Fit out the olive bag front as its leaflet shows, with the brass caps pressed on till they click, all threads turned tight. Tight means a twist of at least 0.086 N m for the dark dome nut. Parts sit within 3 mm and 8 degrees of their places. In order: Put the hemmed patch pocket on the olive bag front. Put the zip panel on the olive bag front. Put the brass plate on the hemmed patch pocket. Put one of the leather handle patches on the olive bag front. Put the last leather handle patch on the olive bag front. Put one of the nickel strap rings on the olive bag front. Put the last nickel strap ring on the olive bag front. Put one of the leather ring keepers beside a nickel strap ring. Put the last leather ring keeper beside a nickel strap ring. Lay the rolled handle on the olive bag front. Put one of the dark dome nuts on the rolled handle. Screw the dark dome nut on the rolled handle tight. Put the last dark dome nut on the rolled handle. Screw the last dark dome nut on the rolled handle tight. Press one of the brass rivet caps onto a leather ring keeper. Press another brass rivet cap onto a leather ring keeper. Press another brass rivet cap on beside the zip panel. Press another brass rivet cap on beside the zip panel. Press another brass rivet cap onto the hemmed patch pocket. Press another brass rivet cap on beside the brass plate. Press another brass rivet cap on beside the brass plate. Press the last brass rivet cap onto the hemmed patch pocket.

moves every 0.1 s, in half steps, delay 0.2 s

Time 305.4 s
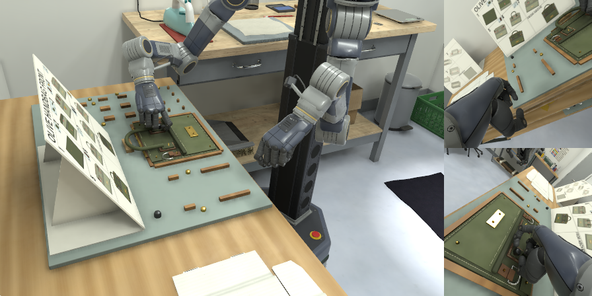C533 R458655507500600501541501409000t506537605i529560607m506545570r490541562l478541556e469633595 L538642447500600500587500549010t518471607i517435608m507457574r490460566l479461560e588646503

hold
Rt508506496i495494496
Rt508506496
Rt509507495i495493495
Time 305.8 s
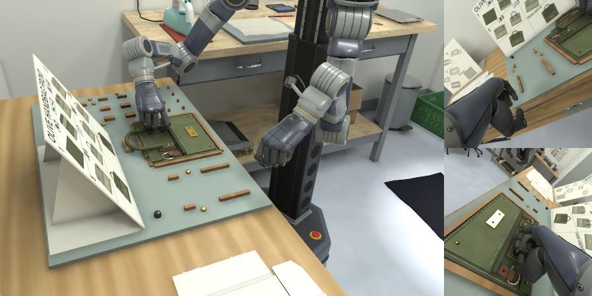C533 R458654507500600500541501409000t509539606i526559608m506545570r490541562l478541556e469632595 L538642447500600500587500549010t518471607i517435608m507457574r490460566l479461560e587646503

Rt509508495
Rt509508495i496493496
hold
Rt506510494
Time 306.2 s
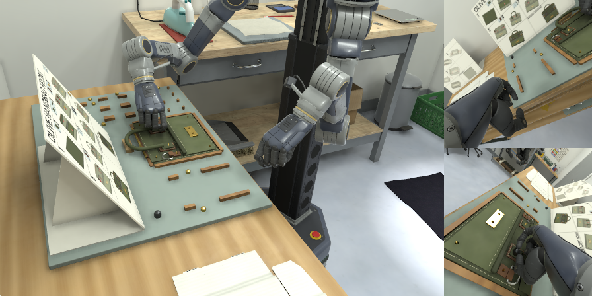C533 R457654507500600500541501409002t513536606i521561608m506545570r490541562l478541556e469632595 L538642447500600500587500549010t518471607i517435608m507457574r490460566l479461560e587646503

Rt502498499i499503500
Rt502497499i499506500
Rt500497499i500506500
Rt495498500i504503500
